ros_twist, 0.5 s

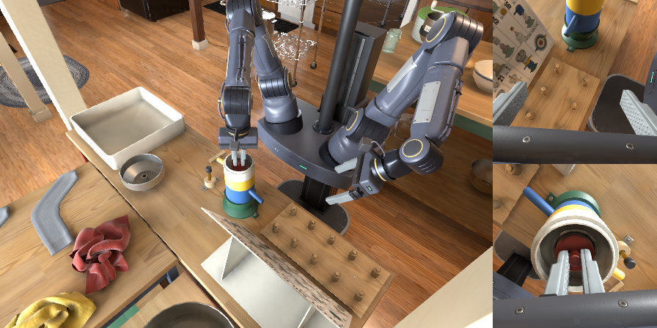R 439 -20 1005, 0 0 -100, 71 -71 0, 13. L 342 261 1047, 25 -62 -74, -93 -38 0, 110. Base. Camera 883 454 1670, -49 -49 -72, -70 71 0

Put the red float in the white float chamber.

right_twist: {linear: {x: 0.001, y: 0.001, z: -0.003}, angular: {x: 0.00, y: 0.00, z: 0.00}}
right_gripper: {position: 0.026}
left_twist: {linear: {x: 0.000, y: 0.000, z: 0.000}, angular: {x: 0.00, y: 0.00, z: 0.00}}
left_gripper: {position: 0.110}
cmd_vel: {linear: {x: 0.000, y: 0.000}, angular: {z: 0.000}}
